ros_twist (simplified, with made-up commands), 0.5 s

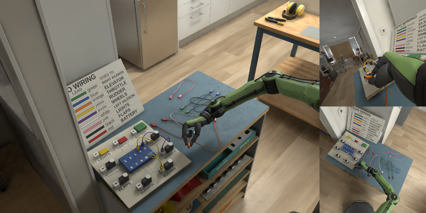R 517 -449 961, 55 70 -46, 84 -46 29, 0, tips 15 38 124, 16 57 125, 6 44 65, -10 42 58. Base. Camera 948 318 1941, -28 -70 -66, -91 40 -4

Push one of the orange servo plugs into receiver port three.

twist: {linear: {x: -0.076, y: -0.046, z: 0.101}, angular: {x: -0.18, y: -0.03, z: 0.60}}
gripper: {position: 0.000}
thumb: {thumb_x: 0.002, thumb_y: 0.001, thumb_z: -0.001}
index: {index_x: 0.000, index_y: -0.001, index_z: -0.001}
middle: {middle_x: 0.000, middle_y: 0.000, middle_z: -0.003}
ring: {ring_x: 0.000, ring_y: 0.002, ring_z: -0.003}
cmd_vel: {linear: {x: 0.000, y: 0.000}, angular: {z: 0.000}}
